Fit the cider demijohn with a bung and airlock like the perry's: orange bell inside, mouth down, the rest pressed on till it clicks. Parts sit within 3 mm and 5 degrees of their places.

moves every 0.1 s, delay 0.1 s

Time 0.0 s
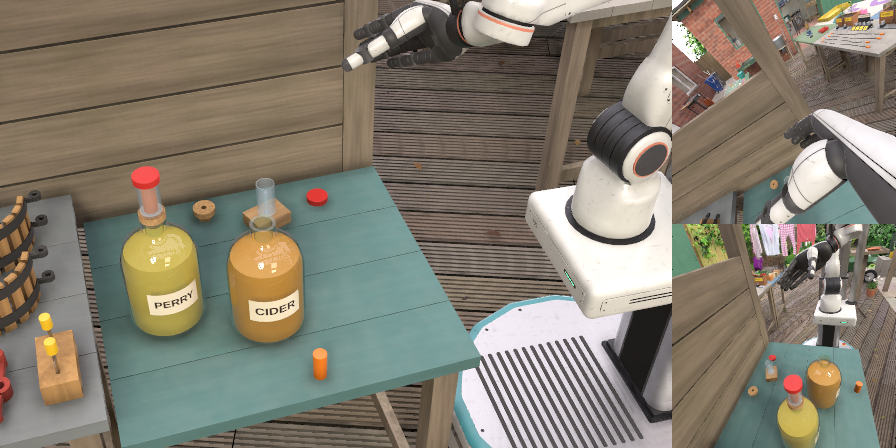C541 R510699588412547502517527595136t521485675i530648677m506649678r482650673l460647646e658660595

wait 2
Ri501500500m501500500r500485502l500497502
Ri503500500m502500500r501441491l502469509
Rm503500500r502416458l509424494
Ri503501500r503429424l511413455
Rr501467433l506445432
Rr501494464l502484451
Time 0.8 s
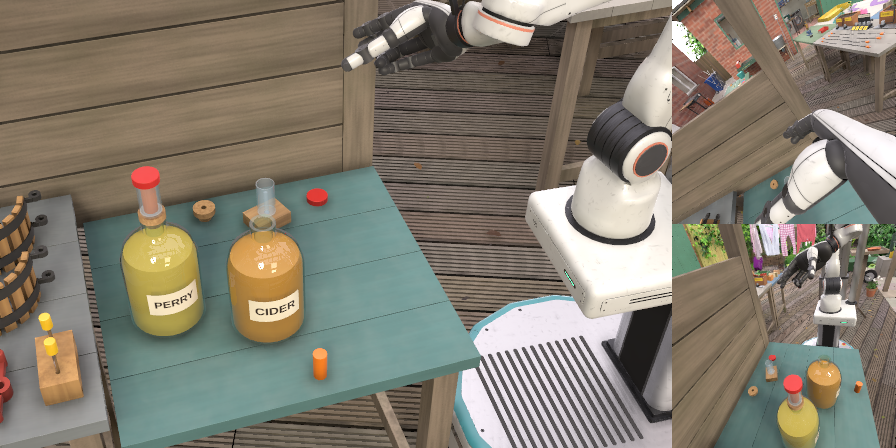C541 R510699587412547502517527595136t521485675i533649677m508649678r484563631l468571639e658660595

Rl501501481
Ri500499500r501500498l501501494
R497501499501498497500t500506502i500494501m500494500r501500499l501501495
R493504496503495492500t500511502i500489501m500488500l500501496
R487507491505490486500t500511501i500493499m500488500
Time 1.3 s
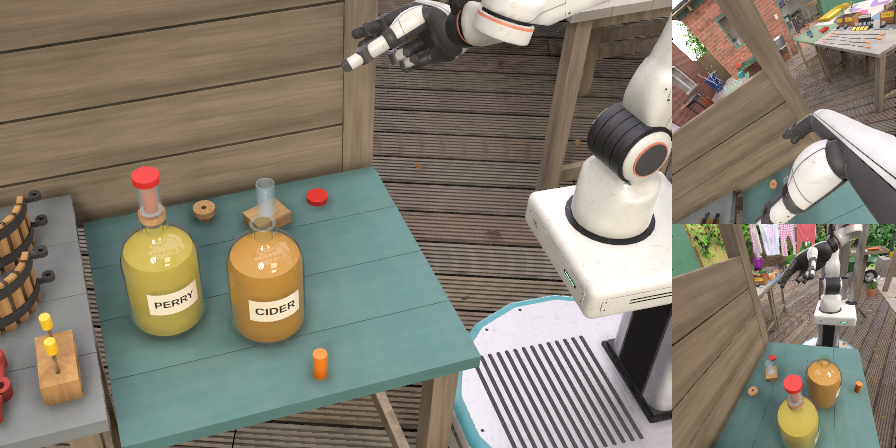C541 R510699587412548502516526595136t521485675i534643679m509648678r486557594l470555586e657660595

R482510487507485481500t500511500i500496498m500488500
R478512485508481477500t500509499i500494498m500488500
R477514484508478476500t500511500i500489500m500488500
R476515484507475477500t500512500i500488500m500488500
R476514485507474478500t500512500i500487500m500488500
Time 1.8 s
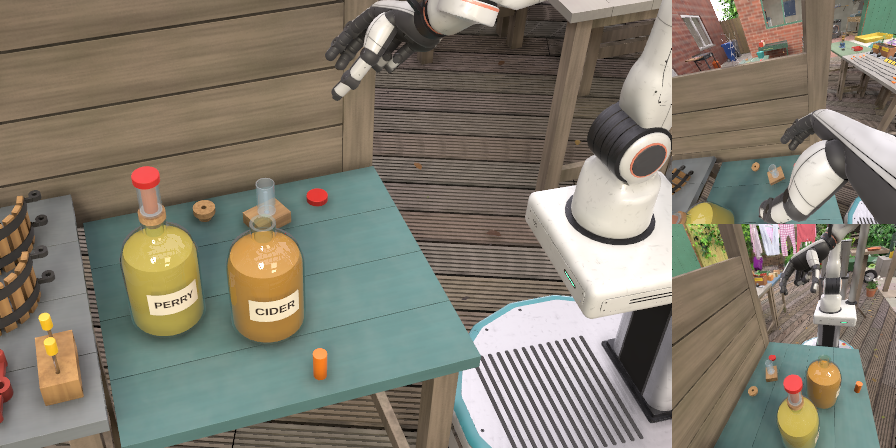C541 R501707578441580486490511599100t522505677i533627678m509626678r486557594l470555585e641656587

R476514487506472480500t500511500i500488500m500488500
R476515488505471482500t500510500i500490500m500495500
R475516491504470484500t500503500i500495500m500495500
R474518493504469486500t500502500i500497500
R472520497504468490500t500499500i500499500m500499500
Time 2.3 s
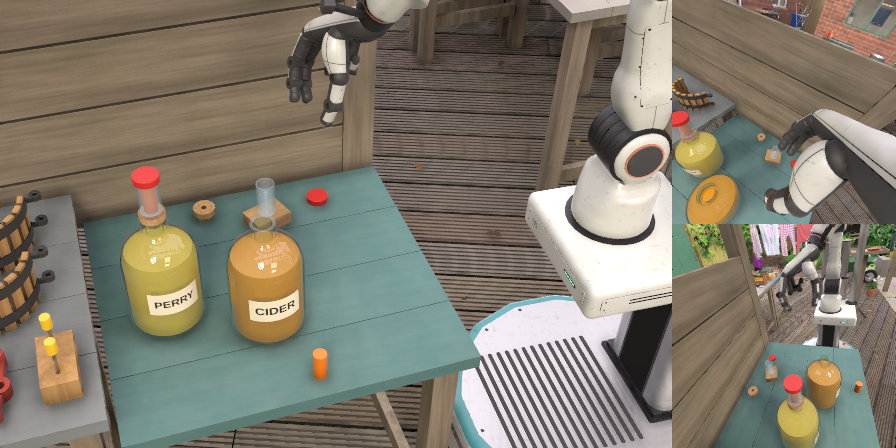C541 R490716571482595476448512585073t522519677i533612678m509614678r486557594l470555585e624657582

R470522500503466492500t500503500i500498500m500499500r500500498l501500498
R468525505503466494500t500502500i501500500r500500499l501500500
R466528510504467498500t500502500i500499500m500498500l500500499
R463533516504466501500t500503500i500498500m500498500r500501497l500501498
R462536521505467503500t500501500i500501500m501500500r500500501l500500501
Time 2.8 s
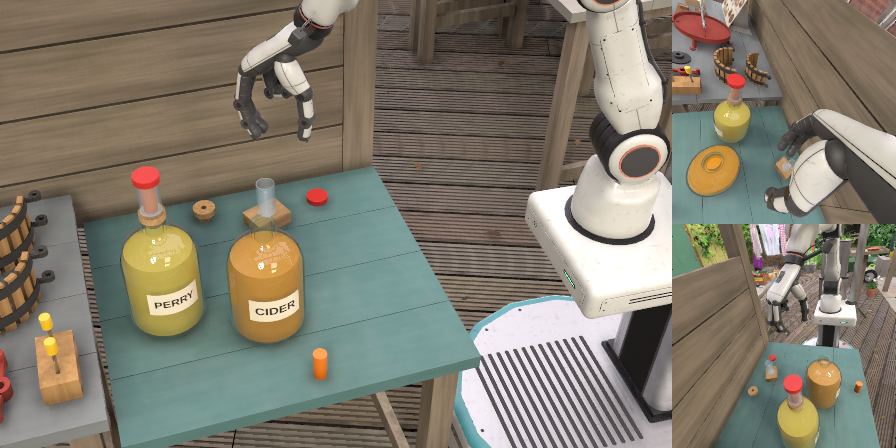C541 R475730573512598483410518540069t522521677i534611678m509611678r486557593l470555584e602662582

R461540526506469506500i500501500m500501500l500500501
R461541529506470508500m500501500
R463542532507473509500
R464543534507476510500
R467544534508480511500
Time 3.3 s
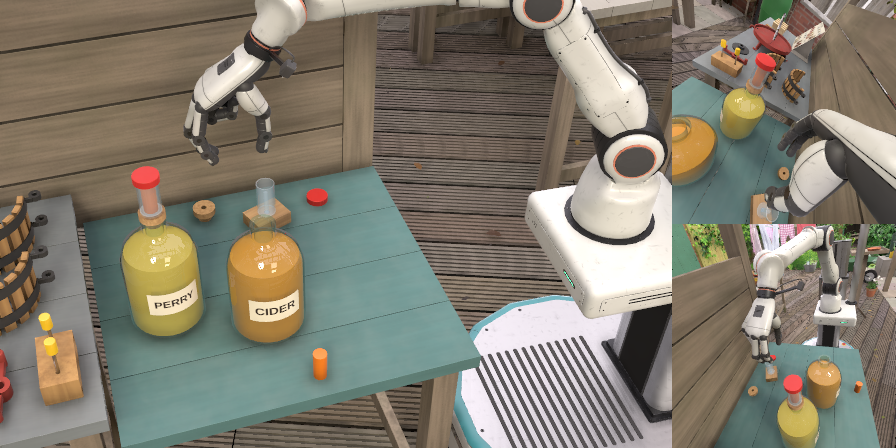C541 R453751587510599503402510484068t522522677i534611678m509611678r486557594l469556585e582673589

R470545535509482512500
R473546535509484511500
R475547534509486510500
R481542528507489509500
R488534519505493507500
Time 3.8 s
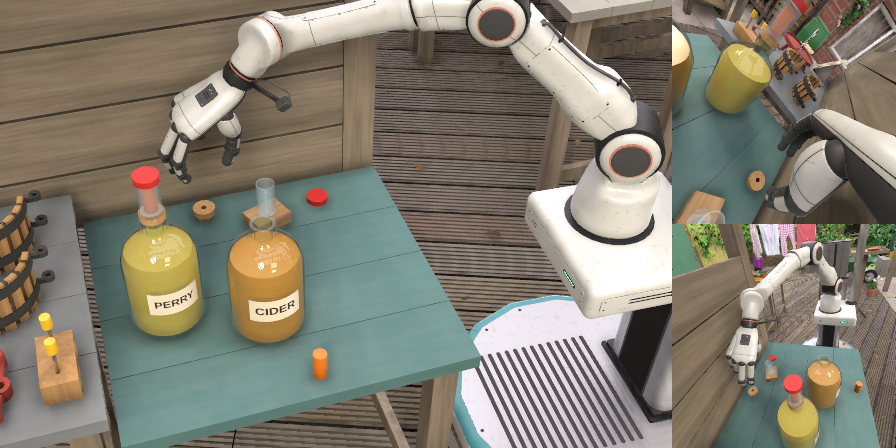C541 R436776607490598519412500453068t522522677i534611678m509611678r486557594l469556585e568687597

R494528512503496504500
R499523504
R501515500501500501500
hold
hold
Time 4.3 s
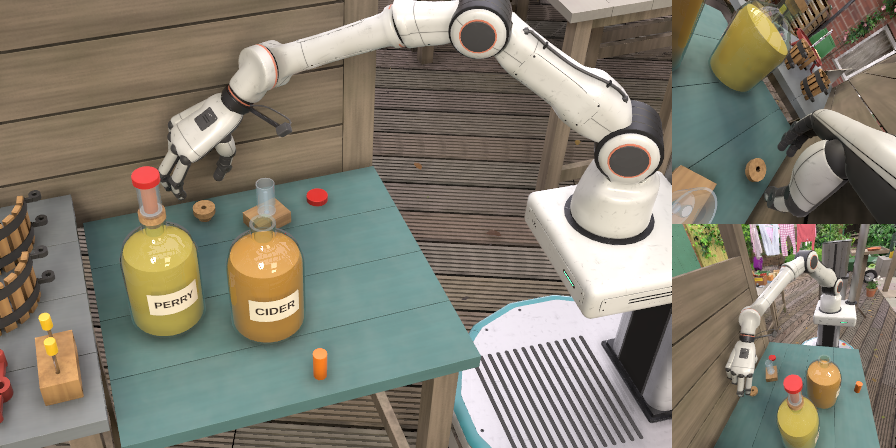C541 R432791613483596523416498446068t522522677i534611678m509611678r486557594l469556585e563693600

R501498500
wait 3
R502498499
hold
hold
R501499500
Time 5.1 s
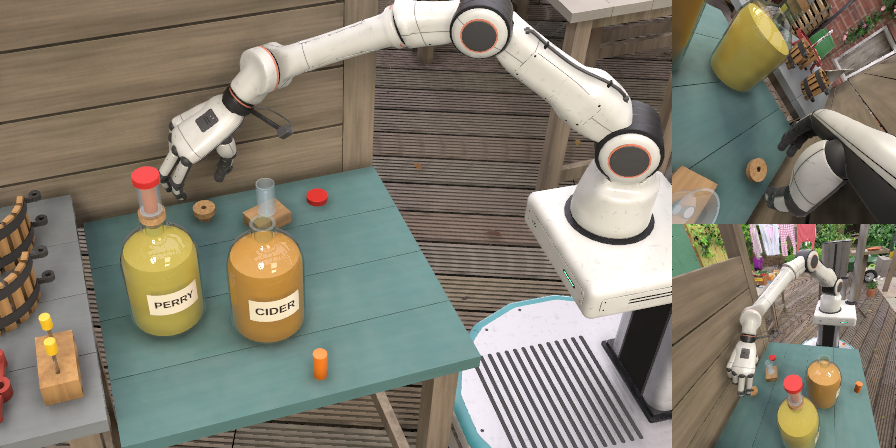C541 R432790613482596524416498446068t522522677i534611678m509611678r486557594l469556585e564693600

hold
R501501500t500504500i500497500m500497500
R503509498t500505500i500495500m500495500
R505519496t500505500i500495500m500495500
R505528495i500499500m500499500r500500499
R503529497t500504500i500498500m500499500r500501497l501500497
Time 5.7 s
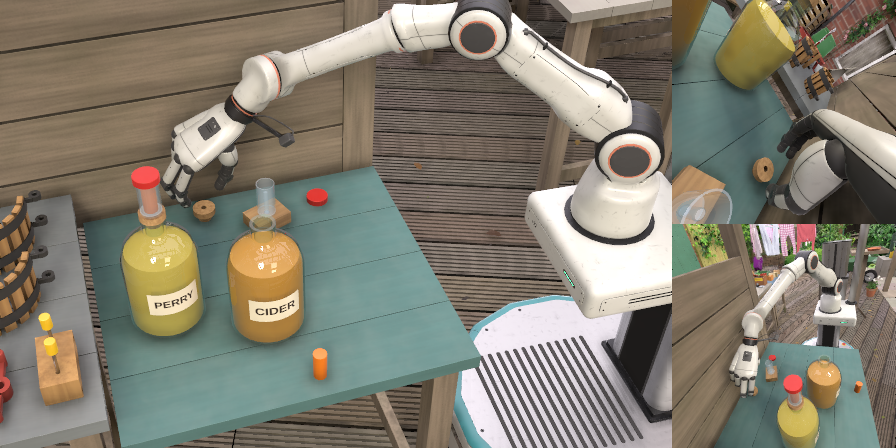C541 R433796612483596524416498446059t522526677i534606678m509606678r486557594l469556585e563693600

R501522499t499500500i500499500m500499500r499500500l501500500
R501514500t500503500i500497500m500497500r500500498l501500498
R501505500t500499500i500499500m500499500r500500502l500500502
Rl500500501
Ri500501500
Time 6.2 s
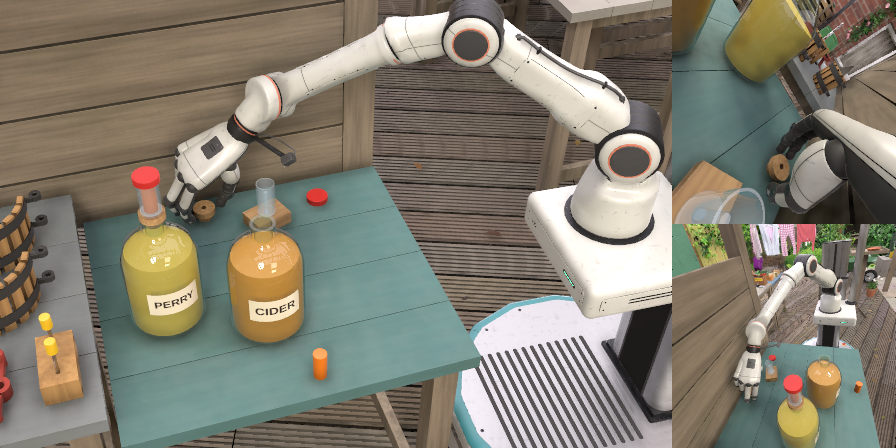C541 R433805611483596524416498446055t522528677i534604678m509604678r486557593l470556584e561697600

hold
Rt500504500i500496500m500497500
R501500499t500506500i500495500m500495500
Ri500495500m500495500
Rt500505500i500495500m500495500
R500500500t500505500i500495500m500495500
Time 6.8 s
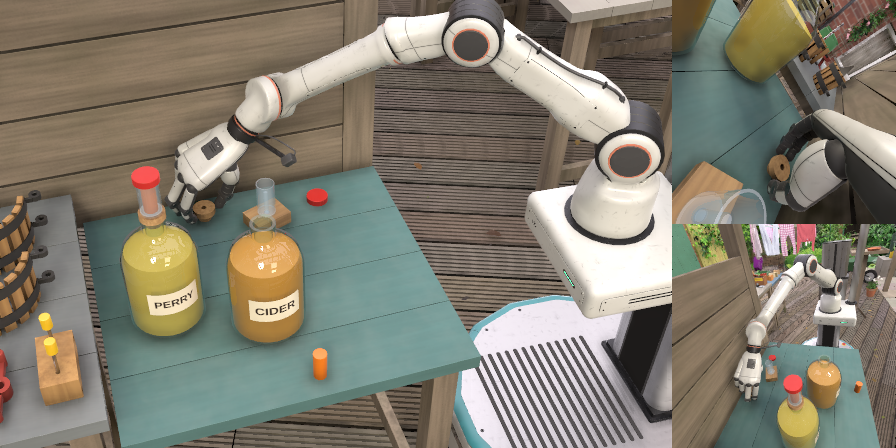C541 R433806611483596523416498446046t522533677i534600678m509600678r486557594l470555585e561697600

Ri500495500m500495500
R501499500t499500500i500499500m500499500
Rt500506498i500498499m500498499r500500499l500500499
R501497500t501512497i499495499m500496498r500500496l501500496
R501486499t501516496i499493498m500493497
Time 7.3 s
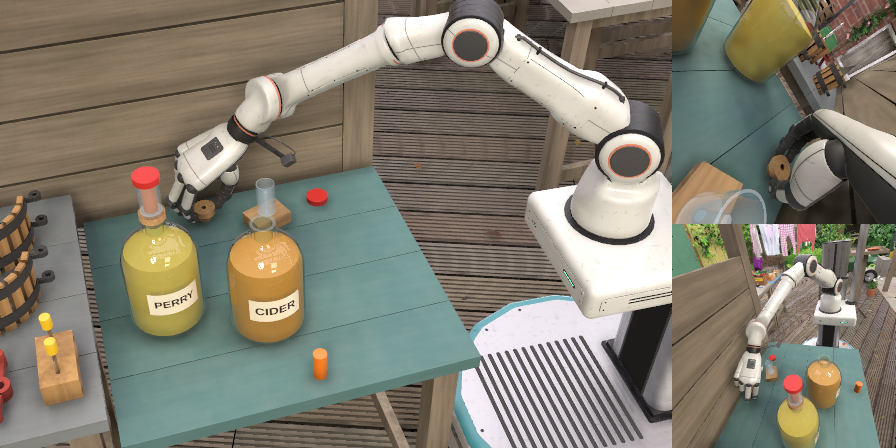C541 R433806611483596524416498446040t521535677i534596678m509597678r486557593l470556584e560697600

R503472496r500500496l501501496
R508459486i499492498m500493498r500500496l501501496
R513453476r500500496
R518451467500499500500r500501496l501501497
R521452462r499501496l500501497
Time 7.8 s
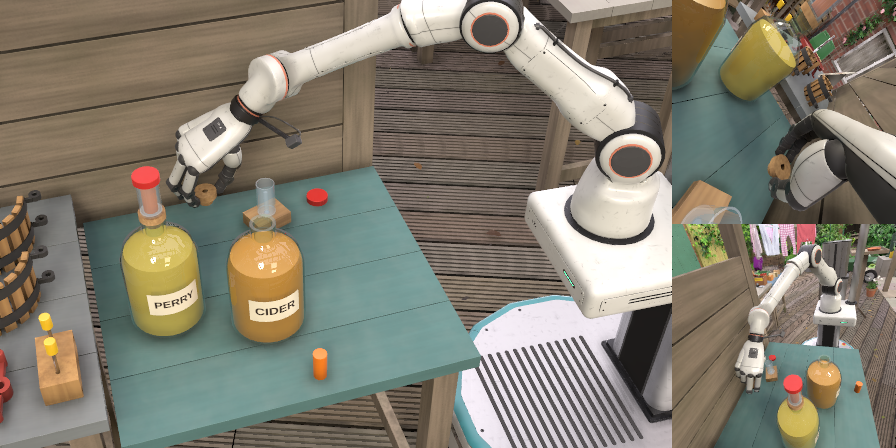C541 R437788604482595523416497446038t521537676i534596678m509596678r486557586l470557578e567688596

R523453457500499499500
R524455455t502514497r499501496l500501497
R525456454500499499500
R525458454l500501498
R525459453500498499500r500502498l500501498
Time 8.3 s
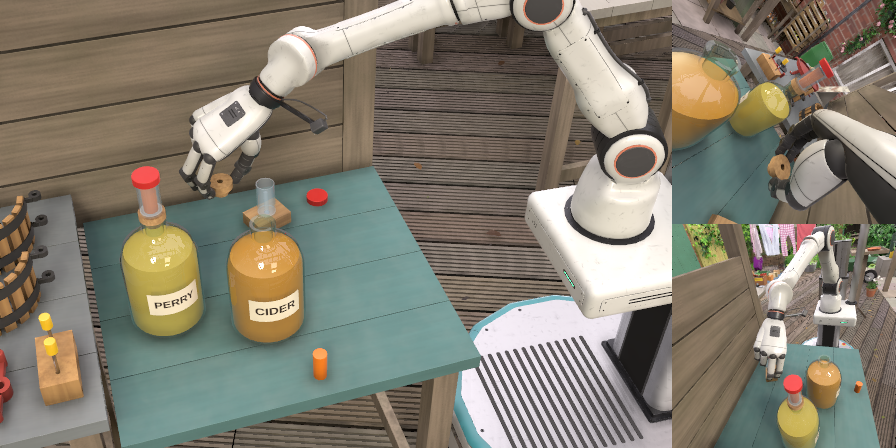C541 R450762578481595523417497445038t522536676i534596678m509596678r486558581l469559573e586670585

R526460452
R527460452
R526463451499499499500
R526467451
R525474454
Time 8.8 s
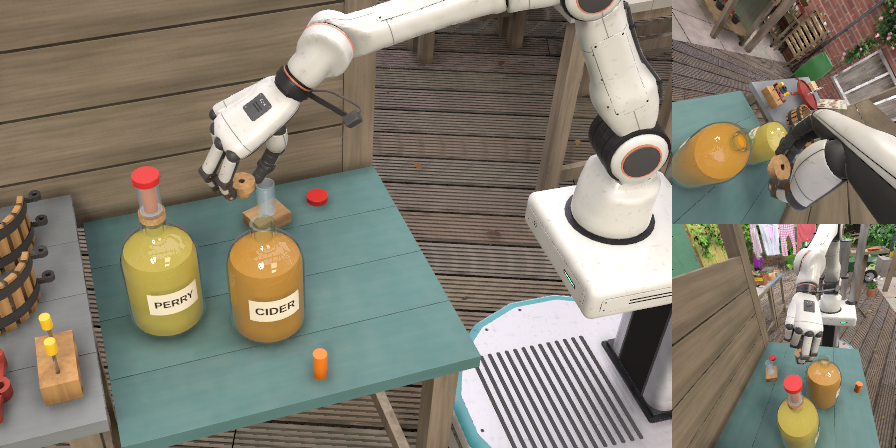C541 R462743555480595523418497443038t522536676i534596678m509596678r486560580l469559572e598664580

R521485463500499499500
R515498472
R508510485
R504515494
R502511499
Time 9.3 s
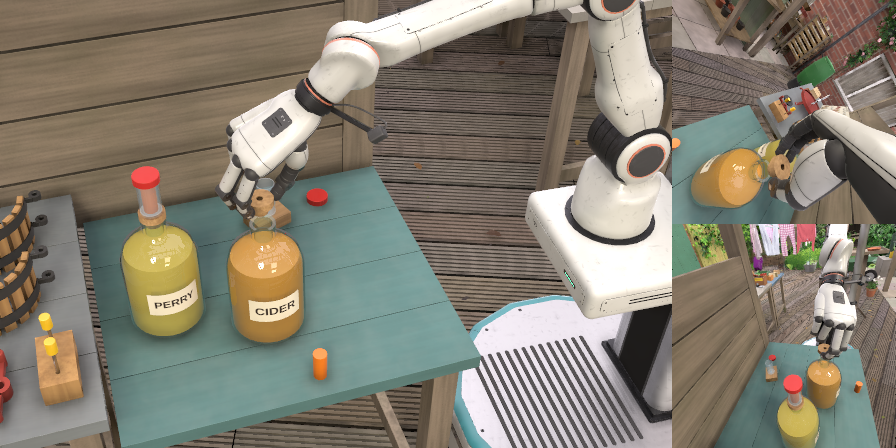C541 R470741539481595523418498442038t522536676i534596678m509596678r486560580l469559572e604661576

hold
hold
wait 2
R501499502
R501499502
hold
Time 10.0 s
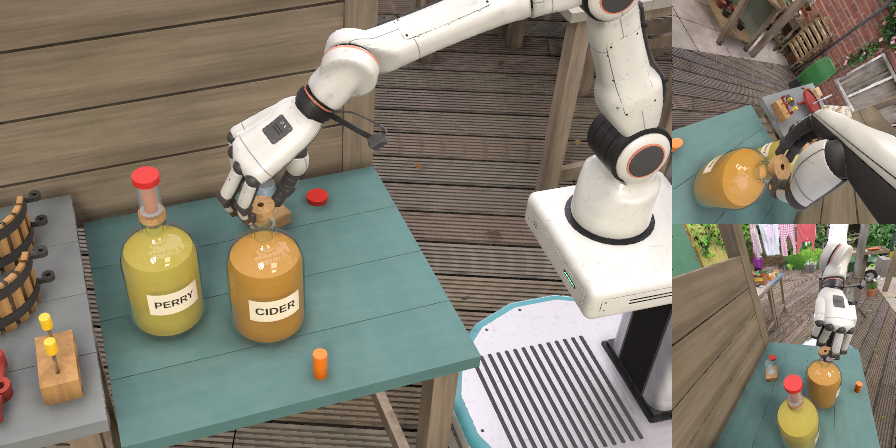C541 R470743539481596522418497442038t522536676i534596678m509596678r486560580l469559572e604662576

hold
R501502501
R501504501499500500500
R501506501
R501505501
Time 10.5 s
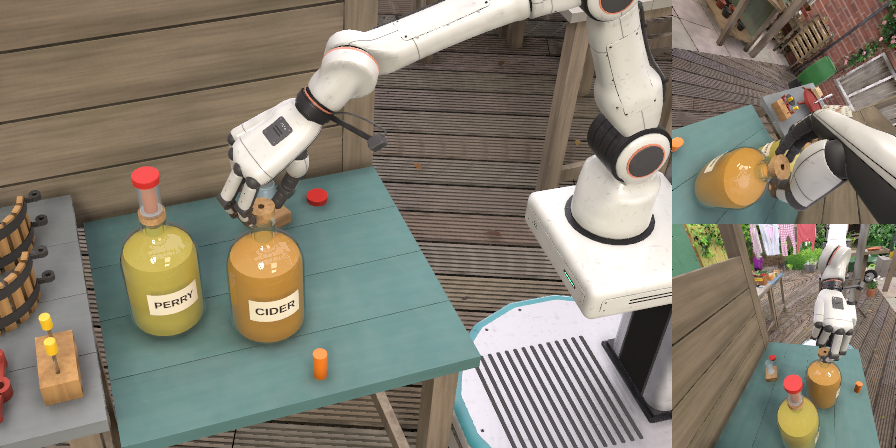C541 R470745539481596522418497442038t522536676i534596678m509596678r486560580l469559572e604662576

R501506500
R501508500
R502509500
R502508501
R501505501
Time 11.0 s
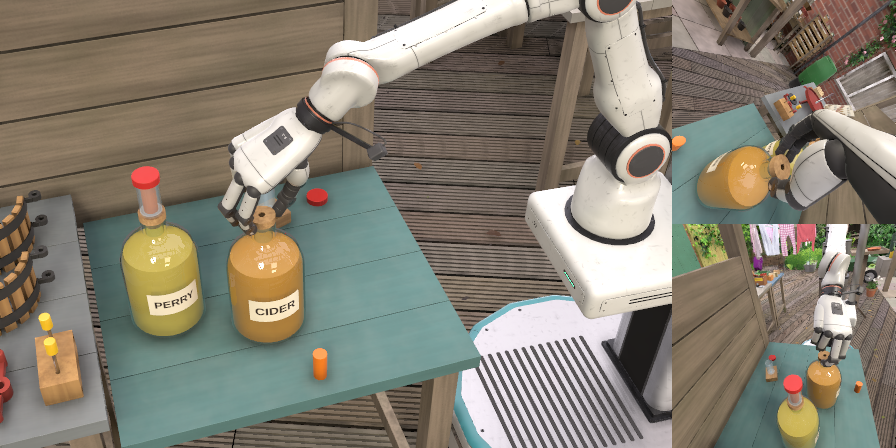C541 R470749539481596522418497442038t522536676i534596678m509596678r486560580l469559572e603662576

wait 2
Rt501511498i499495499m500495498r500501499
R501501501t500504500i500498500m500498500r500501500
R501502501t500499500i500501500m500501500r500499500
Rt500499500i500501500r500499500
Rt500498500i500502500m500502500
R500497501499500499500t500498500i500502500m500502500
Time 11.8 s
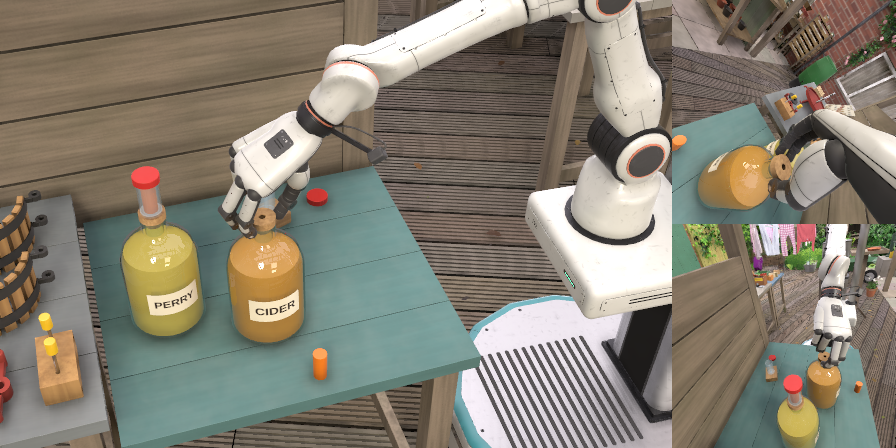C541 R470751539481596522418497442042t522534677i534597678m509598678r486560580l469559572e603662576

R500486502498500498500t500494500i500506500m500506500r500500502l500499502
R502477503496500496500t500495500r500499505
R508479510490500492500m500504500l500499506
R514488517486500488500i500502500r500498509l502496506
R514498517487500489500l501498508
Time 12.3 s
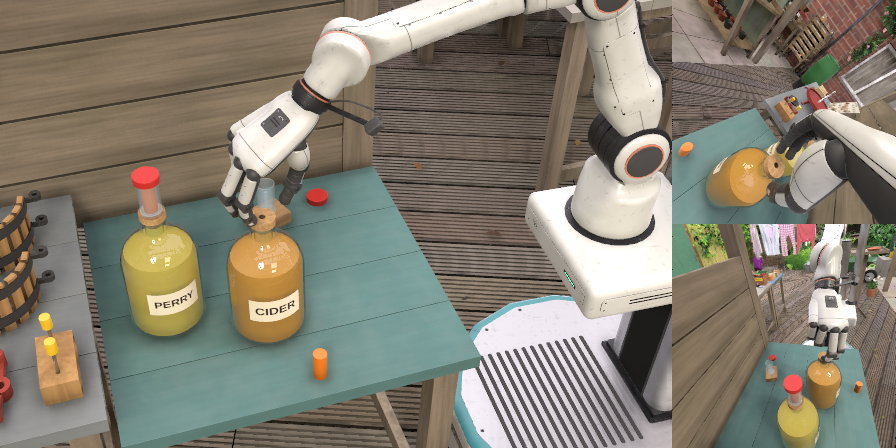C541 R474743542492599509418499442053t522529677i534603678m509604678r486558586l469557577e603662579

R512505512490500491500r500499506
R508509507l500501504
R504510503499500497500r500500503l501500502
R503512501501500497500
R503517501l501499501
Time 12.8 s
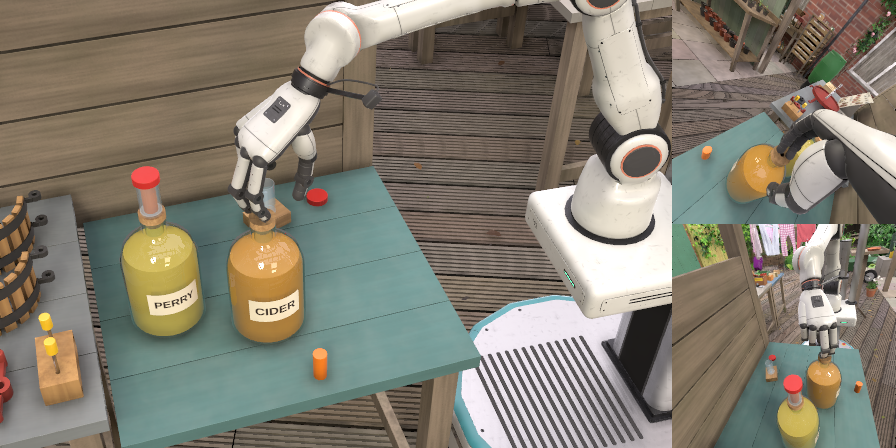C541 R477745545500600499418500442054t522529677i534604678m509604677r486557593l470556584e602662581

R503521501502500496500
R504524502503500495500m500501501
R504526502
R505527502i500501502m500502502
hold
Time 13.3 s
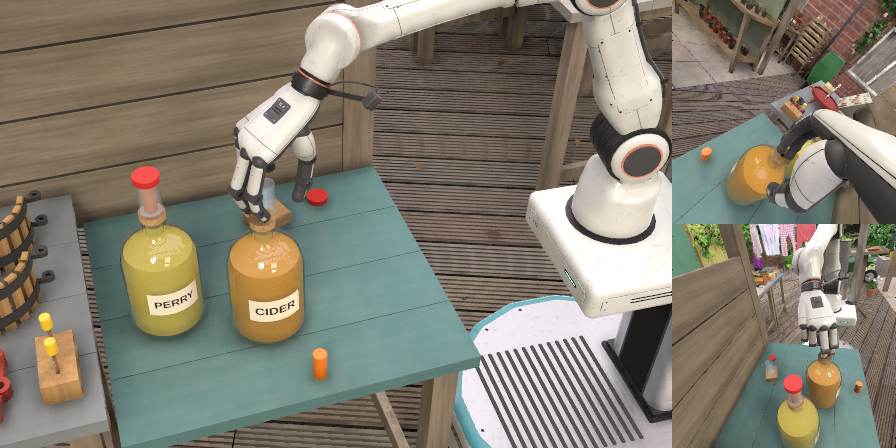C541 R477746544499600498418498443053t522529677i534603677m509603676r486557593l470555585e601662581

R504524502m500503503
R504517502504500495500
R503508502504500496500
R502498502503500497500i500502501m500503502
R501489501502500498500
